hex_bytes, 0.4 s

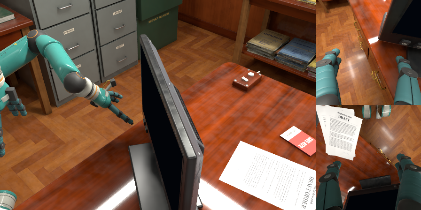R -384 569 589, 0 100 0, -4 0 100, 126, tips 0 -75 146, 12 74 147, -12 74 147. L -130 776 919, 63 73 28, 39 1 -92, 126, tips 0 75 145, 12 -74 147, -12 -74 147. Camera 850, 0 63 77, 100 0 0

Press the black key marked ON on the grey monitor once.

8007FF80080080080000080080080080080080080080080081281A83580480D7F3000800800800800800800800800800
